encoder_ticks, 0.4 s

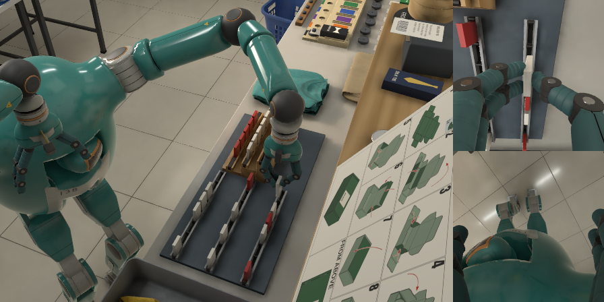R joints 142 65 -60 131 136 -96 -156, 256 -96 249, 0 -1 -100, -15 -99 1, 126, tips 0 -75 145, 12 74 147, -12 74 147. L joints 136 78 -109 88 -67 82 54, 559 319 116, 1 1 -100, 93 37 1, 2, tips 0 10 145, 12 -10 146, -12 -10 147. Torso joints 390. Camera 992 -318 963, -50 51 -70, 72 70 0
3669,2783,1362,3536,3599,958,267,126,0,-75,145,12,74,147,-12,74,147,3593,2934,811,3046,1282,2976,2657,2,0,10,145,12,-10,146,-12,-10,147,390

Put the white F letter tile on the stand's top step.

3672,2783,1363,3535,3600,957,268,126,0,-75,145,12,74,147,-12,74,147,3678,3061,798,3080,1279,3079,2592,0,0,-6,137,12,1,141,-12,4,141,389
